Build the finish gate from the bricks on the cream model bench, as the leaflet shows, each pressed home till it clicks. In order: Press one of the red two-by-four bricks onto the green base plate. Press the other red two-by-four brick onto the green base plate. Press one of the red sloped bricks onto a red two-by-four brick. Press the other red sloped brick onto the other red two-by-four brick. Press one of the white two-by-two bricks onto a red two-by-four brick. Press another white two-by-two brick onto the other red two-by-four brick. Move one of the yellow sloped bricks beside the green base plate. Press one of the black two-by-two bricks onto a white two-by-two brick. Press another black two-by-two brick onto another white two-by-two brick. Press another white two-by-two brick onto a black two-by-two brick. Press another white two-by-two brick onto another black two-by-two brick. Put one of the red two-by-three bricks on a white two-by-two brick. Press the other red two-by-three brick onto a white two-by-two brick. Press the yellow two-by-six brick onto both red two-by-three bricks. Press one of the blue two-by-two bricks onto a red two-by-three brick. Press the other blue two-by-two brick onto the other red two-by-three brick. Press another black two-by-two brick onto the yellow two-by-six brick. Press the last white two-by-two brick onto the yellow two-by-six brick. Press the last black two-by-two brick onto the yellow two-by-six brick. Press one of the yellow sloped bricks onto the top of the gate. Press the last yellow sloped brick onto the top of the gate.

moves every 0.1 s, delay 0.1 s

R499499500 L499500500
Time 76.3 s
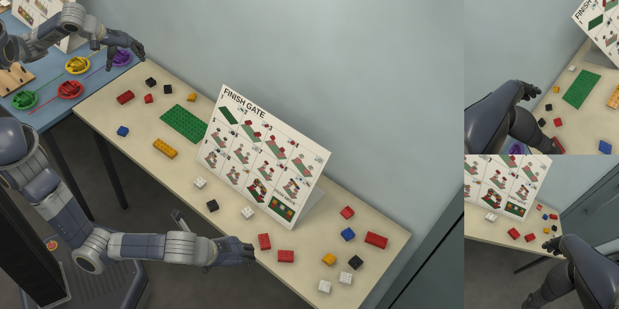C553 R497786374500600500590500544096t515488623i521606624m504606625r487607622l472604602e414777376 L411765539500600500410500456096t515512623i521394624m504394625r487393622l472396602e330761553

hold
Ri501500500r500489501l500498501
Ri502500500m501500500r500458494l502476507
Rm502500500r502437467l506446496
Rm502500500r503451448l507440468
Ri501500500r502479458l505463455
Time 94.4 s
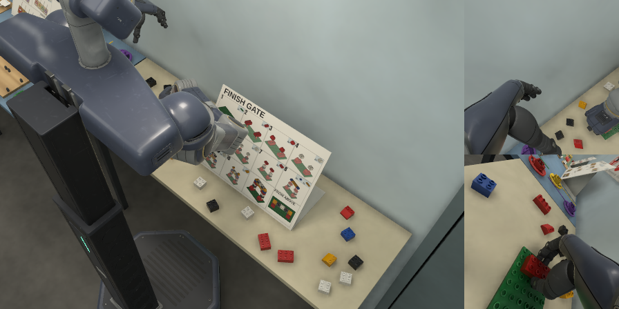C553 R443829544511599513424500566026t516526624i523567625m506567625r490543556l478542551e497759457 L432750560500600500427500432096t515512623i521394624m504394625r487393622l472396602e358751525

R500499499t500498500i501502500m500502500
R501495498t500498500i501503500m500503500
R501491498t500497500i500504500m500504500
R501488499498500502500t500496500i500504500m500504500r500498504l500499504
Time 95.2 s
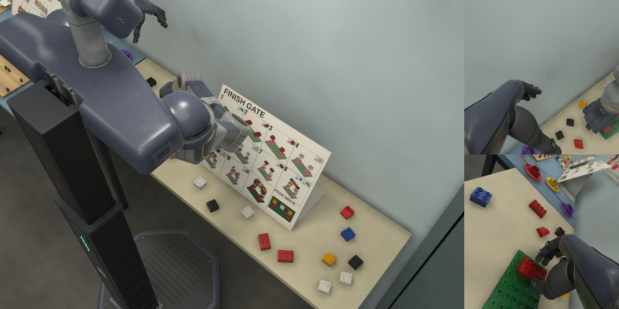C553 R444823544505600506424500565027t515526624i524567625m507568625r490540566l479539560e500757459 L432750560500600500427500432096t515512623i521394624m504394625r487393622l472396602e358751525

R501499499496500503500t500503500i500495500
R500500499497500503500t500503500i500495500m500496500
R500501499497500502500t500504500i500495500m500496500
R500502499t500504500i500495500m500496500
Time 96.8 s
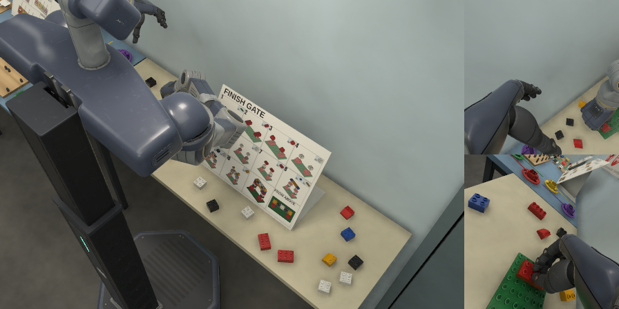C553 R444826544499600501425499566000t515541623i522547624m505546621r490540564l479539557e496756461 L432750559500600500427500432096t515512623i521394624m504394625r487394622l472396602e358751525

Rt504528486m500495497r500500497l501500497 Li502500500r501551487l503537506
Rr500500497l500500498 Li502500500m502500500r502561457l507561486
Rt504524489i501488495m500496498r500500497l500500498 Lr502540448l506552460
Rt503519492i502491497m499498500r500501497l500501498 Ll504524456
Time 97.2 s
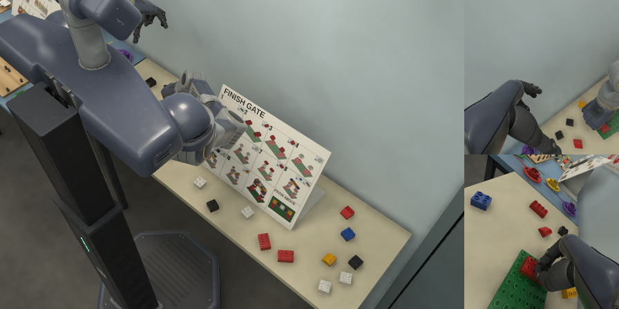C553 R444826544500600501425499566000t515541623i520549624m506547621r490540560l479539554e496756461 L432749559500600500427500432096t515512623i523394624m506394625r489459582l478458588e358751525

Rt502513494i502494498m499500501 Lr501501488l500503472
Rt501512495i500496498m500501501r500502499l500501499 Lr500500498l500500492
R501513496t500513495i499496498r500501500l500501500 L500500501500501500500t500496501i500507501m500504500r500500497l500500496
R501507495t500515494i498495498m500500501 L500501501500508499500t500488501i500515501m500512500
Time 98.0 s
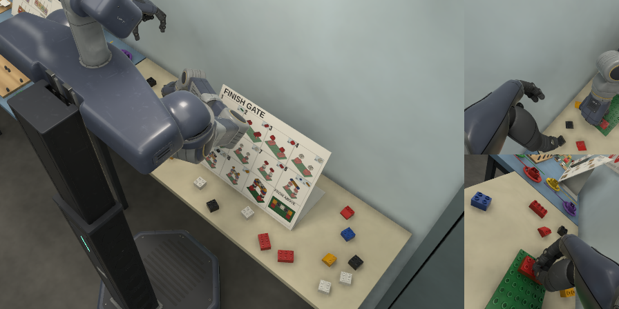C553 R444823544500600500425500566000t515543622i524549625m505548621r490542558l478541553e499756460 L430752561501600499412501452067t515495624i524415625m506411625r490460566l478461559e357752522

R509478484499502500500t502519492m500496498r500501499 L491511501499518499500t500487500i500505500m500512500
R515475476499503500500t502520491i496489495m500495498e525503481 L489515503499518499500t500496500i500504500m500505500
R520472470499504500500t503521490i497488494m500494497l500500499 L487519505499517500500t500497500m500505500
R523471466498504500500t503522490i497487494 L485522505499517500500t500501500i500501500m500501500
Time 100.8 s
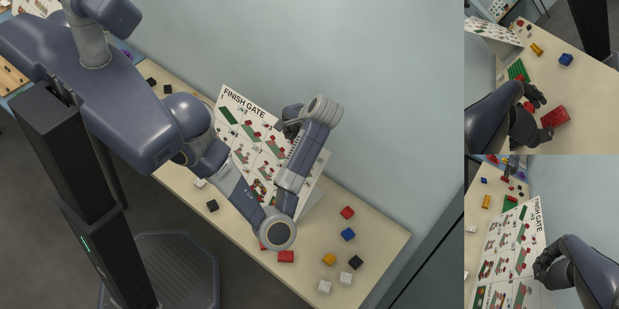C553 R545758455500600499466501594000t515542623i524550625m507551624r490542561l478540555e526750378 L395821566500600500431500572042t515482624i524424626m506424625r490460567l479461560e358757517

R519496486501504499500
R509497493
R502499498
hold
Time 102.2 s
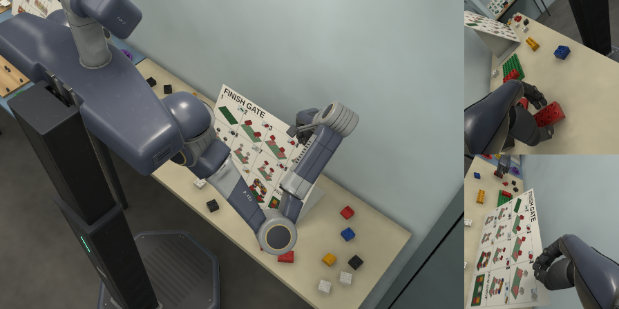C553 R550757451500600500470500595000t515542623i524550625m507551624r490542561l478540555e526749376 L395830565500600501430500572035t515478625i524429626m506427626r490460567l479461560e361759517

Lt500495500i500506500m500506500
L499500500t500499500i500501500m500505500
Lt500494499i499504499m500503499r500500499
L499497500t501481495i499510497m500508497r500500497l500500498
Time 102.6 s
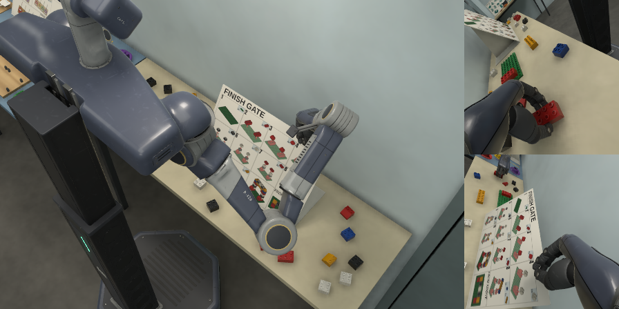C553 R550757451500600500470500595000t515542623i524550625m507551624r490542561l478540555e526749376 L395831565500600501430500572029t515476625i524432626m506432626r490460567l479461560e361759517

L500493499t503470489i498515495m500513494l501500497
L500487499t503467487i498517494m499515493r500500497
L501482498t504467487i498518494m499516493r500500497l501499497e493496499
L507483492499500500500r500500497
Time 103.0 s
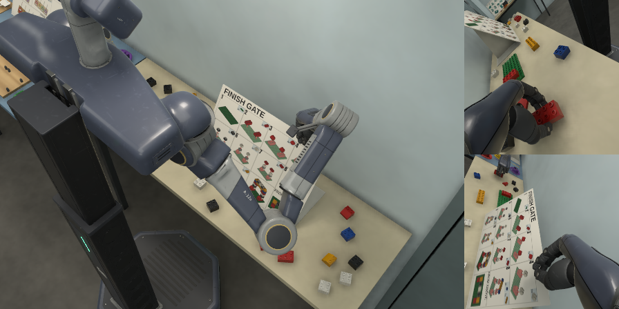C553 R550757451500600500470500595000t515542623i524550625m507551624r490542561l478540555e526749376 L395827565500600501430499572026t515474624i524434625m506433625r490460563l479461557e359758516

L516486485499499500500r500500497l500500498
L526486479499499500500r500500497l500500498
L533483474499499500500
L538483471499499500500r500499497l500499498
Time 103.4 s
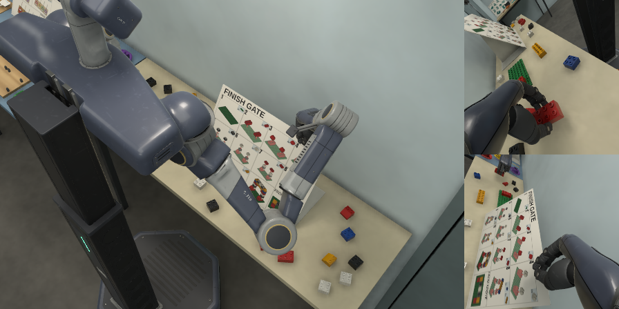C553 R550757451500600500470500595000t515542623i524550625m507551624r490542561l478540555e526749376 L402821560500600500430500571025t515474624i525434625m506433625r490460560l479460554e359761512

L540484471499499500500e508510490
L542487472498499500500e509508494
L544491474r500499499l500499499
L545498477500499500500
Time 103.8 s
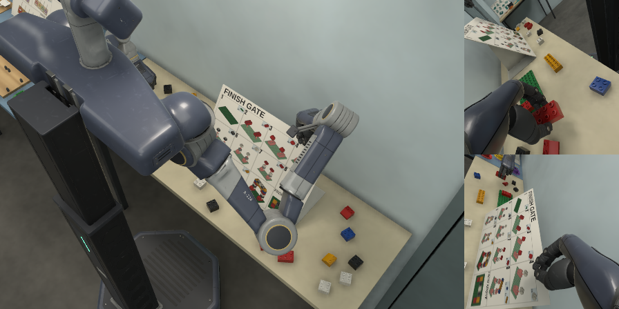C553 R551757451500600500470500595000t515542623i524550625m507551624r490542561l478540555e526749376 L422814546499600498428501570025t515474624i525434625m506433625r490459557l478459552e364767506

L546504478500498500500
L546509478r499499499
L545512477501499499500
L543515476e517507500
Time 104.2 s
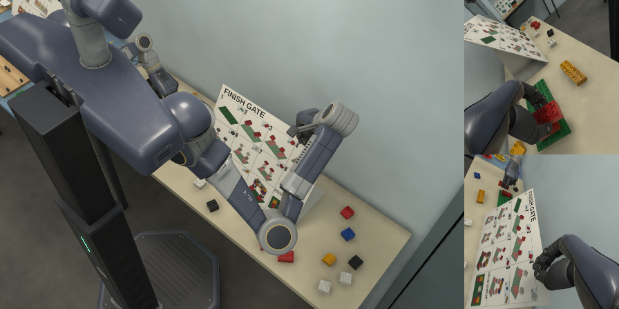C553 R551757451500600500470500595000t515542623i524550625m507551624r490542561l478540555e526749376 L441816537499600498427501569025t515474624i525434625m506433625r490458556l478458551e371770506

L541516476501499499500e517505502
L538515478501498499500e517504502
L534514480
L525512485501499499500
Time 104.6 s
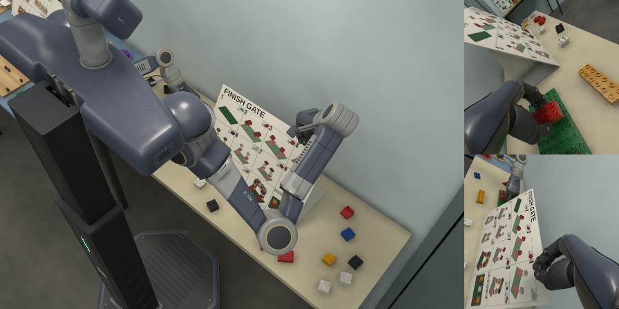C553 R551757451500600500470500595000t515542623i524550625m507551624r490542561l478540555e526749376 L462824526499600499426500567025t515474624i525434625m506433625r490458556l478458551e381773508

L517508489502499499500
L509504494
hold
hold
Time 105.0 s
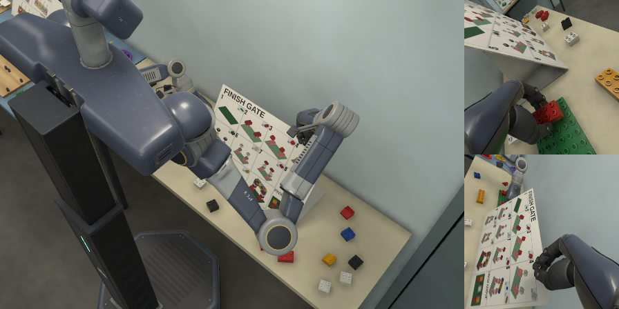C553 R551757451500600500470500595000t515542623i524550625m507551624r490542561l478540555e526749376 L469827522499600501425499566025t515474624i525434625m506433625r490458556l478458551e384773508

hold
hold
Lt505467488r500499500l500500499
L499501501499499500500
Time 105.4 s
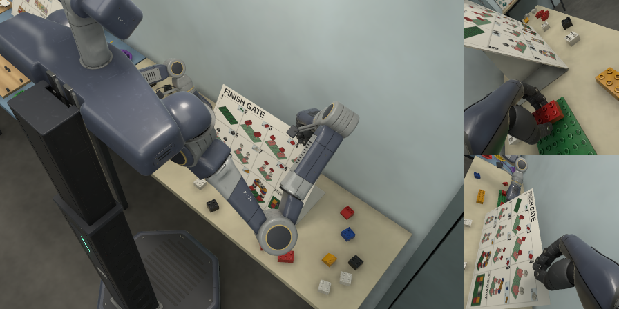C553 R551757451500600500470500595000t515542623i524550625m507551624r490542561l478540555e526749376 L469827522500600501425499566025t515474624i525434625m506433625r490458556l478458551e383773508

L498502503498497500500
L497503503499496500500
L498504501
L499503500
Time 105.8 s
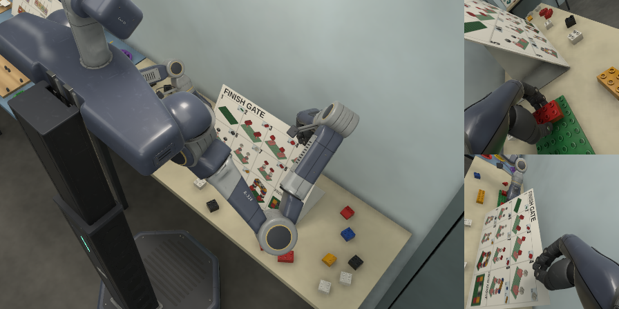C553 R551757451500600500470500595000t515542623i524550625m507551624r490542561l478540555e526749376 L468828523500600499422500563025t516474624i525434625m506433625r490457556l478458551e383774507

L498502502
hold
L497500499500501500500
L498500498
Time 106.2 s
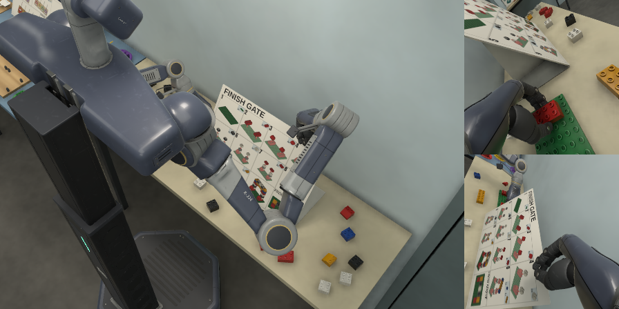C553 R551757451500600500470500595000t515542623i524550625m507551624r490542561l478540555e526749376 L468829524499600499423500564025t516474624i525434625m506433625r490457556l478458551e383774507

L501500499
L501500500
L498500501500499500500
L497500500
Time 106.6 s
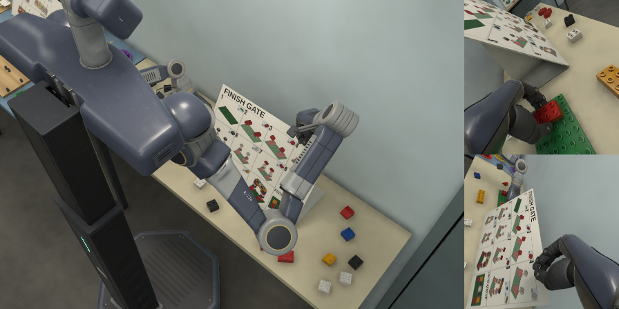C553 R551757451500600500470500595000t515542623i524550625m507551624r490542561l478540555e526749376 L468829524499600499423500563025t516474624i525434625m506433625r490457556l478458551e384774507

L499500498
L501501497
L500501499
L499504500
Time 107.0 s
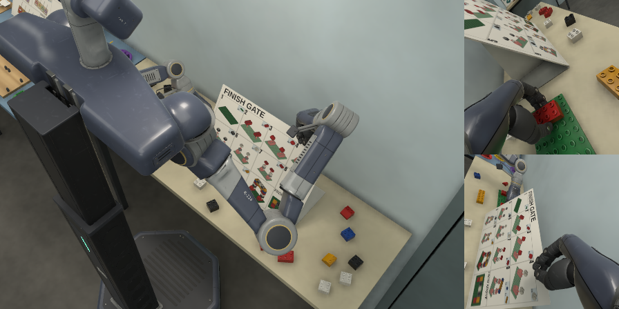C553 R551757451500600500470500595000t515542623i524550625m507551624r490542561l478540555e526749376 L468829523499600499423500563025t516474624i525434625m506433625r490457556l478458551e384774507

L498509501
L498510501
Lt503467487m499515494
hold
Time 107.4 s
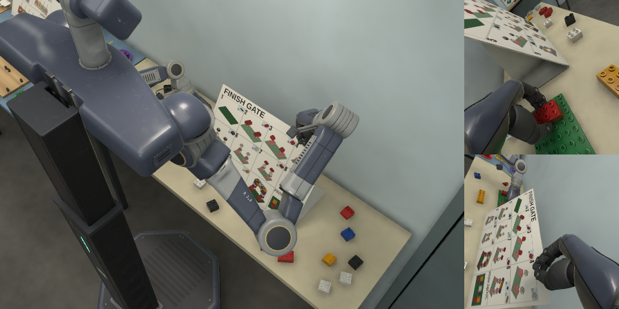C553 R550757451500600500470500595000t515542623i524550625m507551624r490542561l478540555e526749376 L468829523500600499423501563025t516474624i525434625m506434625r490457556l478458551e384774507

hold
L498509501
L498507501500500500500t501483496i498509498m500508498
L499503500t500500501i500500501m500501500
L499500500t500501500i500499500m500499500
L499500500t500502500i500497500m500497500
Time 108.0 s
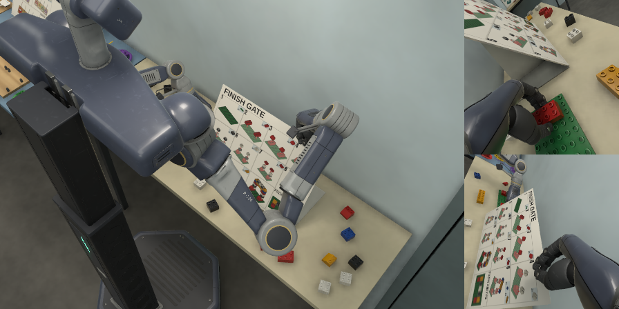C553 R551757451500600500470500595000t515542623i524550625m507551624r490542561l478540555e526749376 L468829523500600499423501563028t516477625i525433626m507433625r490457556l478458551e384774507

L499497500t500502499i500496499m500496500
L498493500t500505500i500495500m500494500r500501502l500501501
L498489500t500503500m500497500r500500504l501502505
L498487500i499498500r500501504l501501504
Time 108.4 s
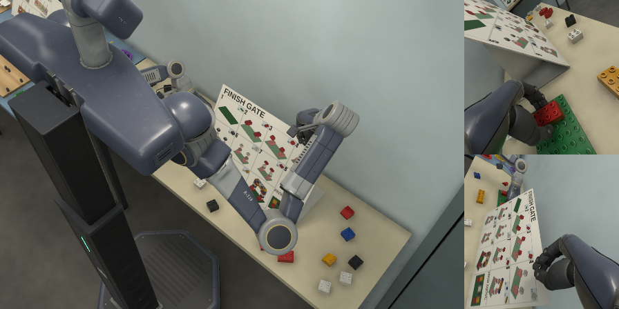C553 R551757451500600500470500595000t515542623i524550625m507551624r490542561l478540555e526749376 L468827523500600499423500563037t516480624i525428625m507427625r490458557l478459551e383774506

L498488500t499493500i499505500m500504500r500502508l501501507
L498491500t499494500
L498495500501500500500t500494500i500505500m500504500
Lt500495500i500505500m500504500
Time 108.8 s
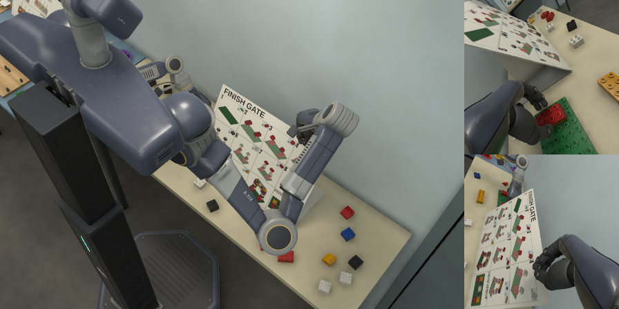C553 R551757451500600500470500595000t515542623i524550625m507551624r490542561l478540555e526749376 L468823524500600499423500563029t515475625i524432625m507431625r490460566l479461559e383774507

L499501500t500495500i500505500m500504500
L499502500t500495500i500505500m500504500
L499502500500500499500t500495500i500505500m500504500
Lt500495500i500505500m500504500
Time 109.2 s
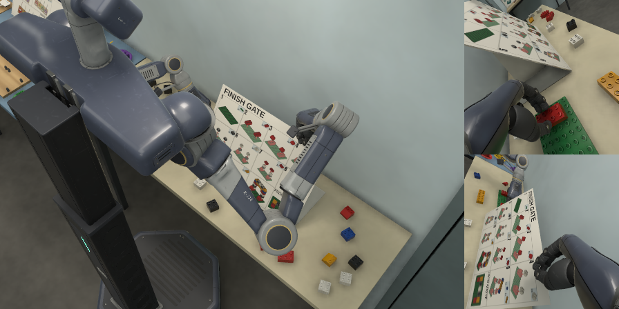C553 R551757451500600500470500595000t515542623i524550625m507551624r490542561l478540555e526749376 L468823524500600500423500563018t515469625i524438625m507436625r490460566l479461559e383774506

L499504499t500495500i500505500m500504500
L499508499t500495500i500506500m500504500
L498513500t500495500i500505500m500505500
L497519501t500499500i500505500m500505500e500500502
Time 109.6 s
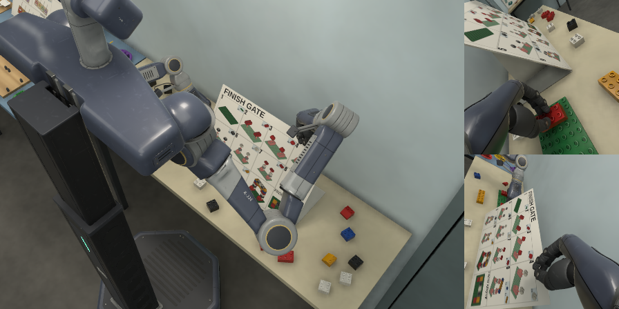C553 R551757451500600500470500595000t515542623i524550625m507551624r490542561l478540555e526749376 L468824523501600499422501563006t515464625i524444626m507441625r490460566l479461559e383774506

L496520502i500504500m500505500
Lt500497499m500504501
Lm500504501
L494519504t501482495i499502499m499503499r500500499l500500499
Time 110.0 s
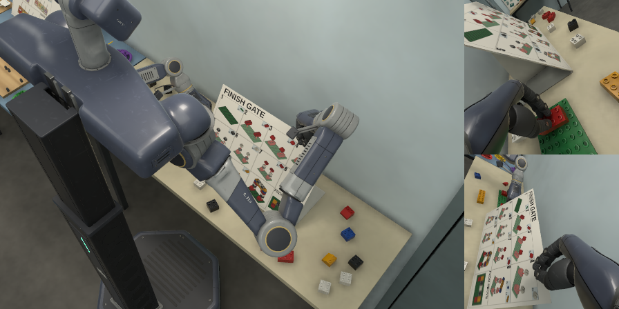C553 R550757450500600500470500595000t515542623i524550625m507551624r490542561l478540555e526749376 L469825522503600499422503563004t515469626i523452625m507448625r490460566l479461559e383774506

Lt502470488i498508496m499506495r500500497l500500497
R504500498500498499500t501500500i500501500m500502500 L494515504t504461482i496513493m499510493l501500497
R512502491502494496500t500490501i502510501m500511501r500500502l501500502 L495508504r500500497
R520506482504491494500t500480501i501519501m501520501r500499505l501499503 L499497501t503471486i496510495m499505498r500500497l501499498
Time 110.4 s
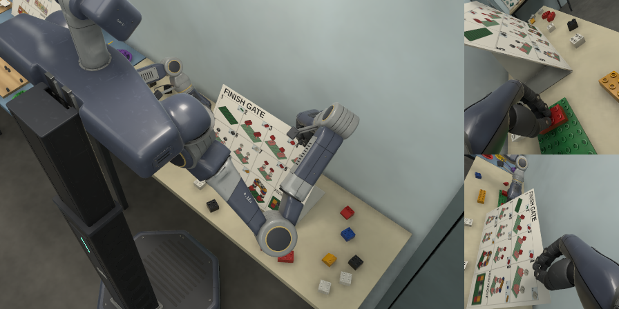C553 R551758450501600501468500595000t515542623i524551625m507552624r490542561l478540555e526749376 L468826523501600499422501563000t516459623i524453624m506454620r490460564l478461557e383774506

R527511473504489494500t500478501i500525501m500517501l501498503 L499490500i495508496m499504498l501499498
R530516468504490495500i499515499m499513500r500499503l500499502e494497491 L497481500501499500500t502477488i494508496m499503498r500500497l500499498
R531521466504491495500i499507499e495497491 L494474502501496500500t502482491i494509496m500505498l500500498
R531526469503493494500l500501501e496500495 L490468507502494501500t503479489i494513494m499507497r500499497l500500498
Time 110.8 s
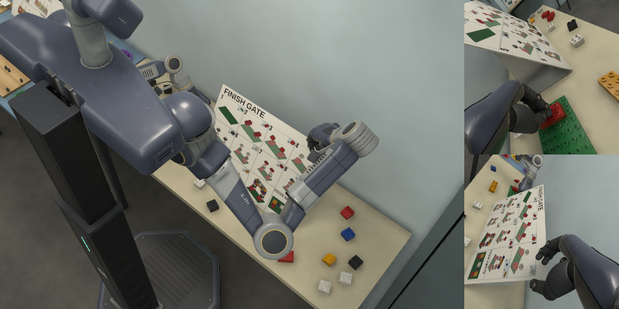C553 R565764438509599509453497588040t515519625i524575626m506574625r490540566l479538559e522749372 L467820524500600500422500562000t516451621i524451625m506453621r490460560l479460554e381773506

R529532476502495494500e497502499 L485462514502493501500l500499498
R527538485502496494500e498504503 L480458519501493501500t503479488r500499498l500499498
R524543493502497495500e500506507 L477457521500493501500t503484490i494509495r500499498
R521546499501498495500e502506510 L476457522501493501500t503487492l500499499
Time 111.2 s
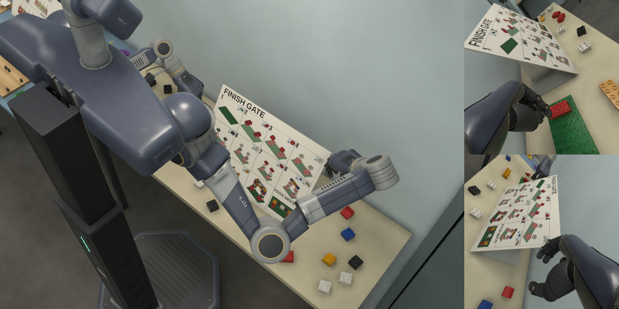C553 R579779429516598514446497584043t515517625i524576625m506575625r490540566l479539559e522751373 L460803531499600502415498553000t515443618i525455623m504458620r490459557l478459552e377771509

R519547503501498495500e503506512 L475457523501493501500t502494497i497506497m501499500r500499498l500499498
R517547507502498495500 L475458525500491501500t502503502i501504498m501494504r500499498
R515547509501498495500 L474460526499489500500t501511506i502499500m501490506r500499498l500499498
R513545511501498496500 L473461526498488499500t499514506i502497500m501489506r499498500l500499500
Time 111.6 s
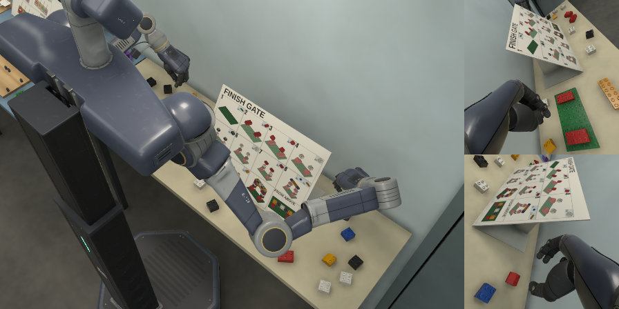C553 R588801431522596517443498582043t515517625i524576625m506575625r490540566l479539559e524754379 L449783541498600503409497541000t515443618i523454623m505458619r490458555l478458550e372765516

R511540511502498496500 L473461526498490499500t498513505i502497501m500489505r499500502l501501502
R508533510501498496500 L475462526499492499500m500490505r500501504l501502504e487480519
R506525508501498496500 L477465523499493499500t497514504r500502504l501502504e481474520
R503515505 L480470519499494499500t496514504i501498501r500501503e480474516
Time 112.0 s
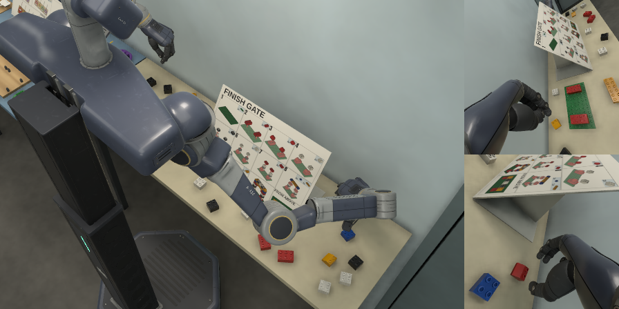C553 R593818436526595519441500580043t515517625i524576625m506575625r490540566l479539559e527754387 L438766553499600501404499528000t516443619i525452624m505456619r490458558l478459552e365756524

R500506502 L484477515499495499500m499491505e487481511
L490486509500496500500i502498502r500500501l500500501
R499499499 L495495503t495513504
R500499499 L499499500500500500500m499491506
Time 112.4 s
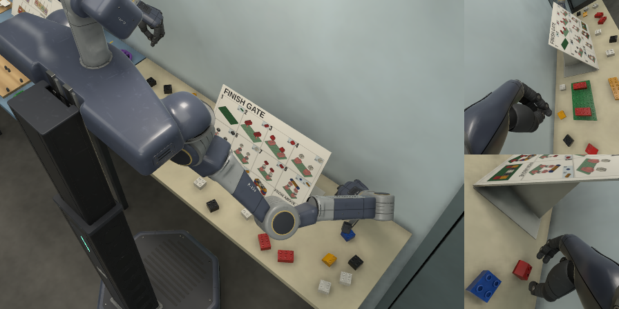C553 R593821437527594520440500580043t515517625i524576625m506575625r490540566l479539559e527755388 L433758558500600500402500521000t516444618i526452624m505457619r490459560l478459554e361751527

hold
Li501499500
hold
Lt495512504i501498501
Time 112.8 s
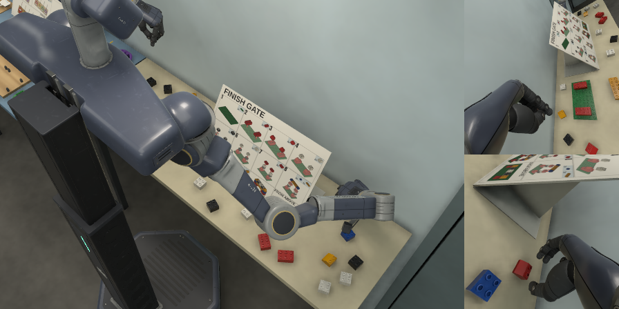C553 R593821437527594520440500580043t515517625i524576625m506575625r490540566l479539559e528754388 L433758559500600500402500521000t516446618i527452625m505458619r490459560l478459554e361751527

R499499500
Lt494512504i501498500
Li502498500
Lm499489506
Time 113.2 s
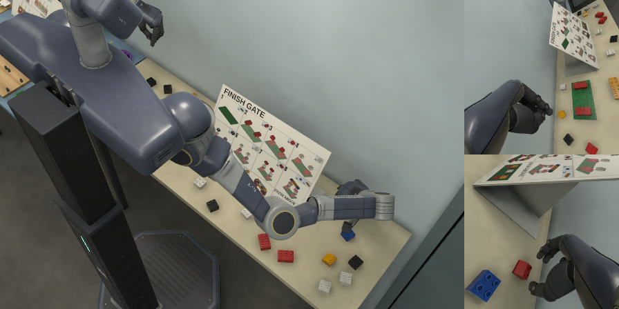C553 R593821437527594520440500580043t515517625i524576625m506575625r490540566l479539559e528755388 L433758558500600500402500521000t516446618i527452625m505458619r490459560l478459554e361751527

hold
R499500500
R499506500501500499500
R499513499501501499500
